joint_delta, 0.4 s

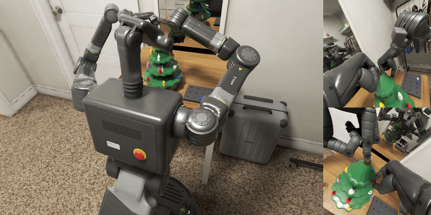R joints 107 15 -70 96 68 -89 71, 514 58 1038, -3 19 -98, 98 18 1, 1, tips 16 35 124, 16 56 125, 6 45 63, -10 43 56, -22 41 51. L joints 77 42 -25 107 92 -73 17, 500 118 1118, 9 -58 -81, -67 56 -48, 0, tips 21 -44 80, 17 -50 125, 6 -44 74, -10 -40 66, -22 -39 60. Torso joints 189. Base. Camera -391 -315 1596, 64 32 -70, 39 -92 -7

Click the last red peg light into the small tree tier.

R488501493509488506508499t501512496i502488496m500500500r500500500l500500500 L496500496500497498498500t499500500i499498500m500500500r500500500l500500500 B500500500
